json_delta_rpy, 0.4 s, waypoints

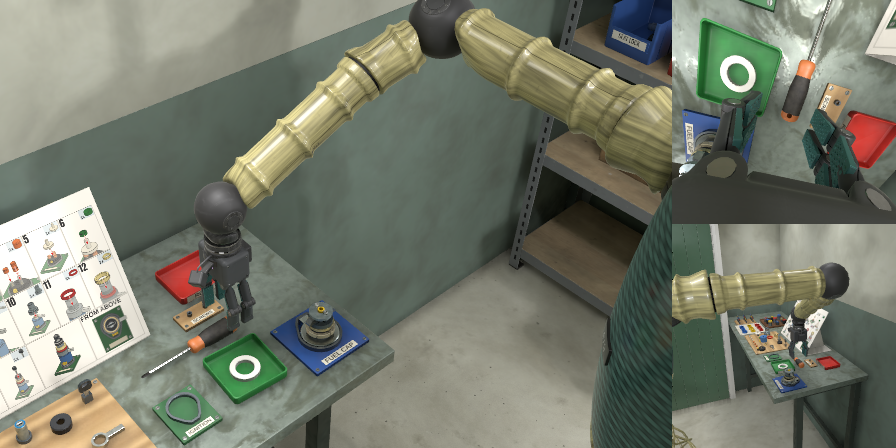R 793 -243 87, 0 0 -100, 81 -59 0, 65. Camera 410 780 1201, 14 -75 -64, -98 -22 4

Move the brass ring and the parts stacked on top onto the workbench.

{"arm": {"position": {"x": -147.3, "y": -37.2, "z": 42.4}, "rotation": {"roll": -0.2, "pitch": 0.2, "yaw": -0.5}}}
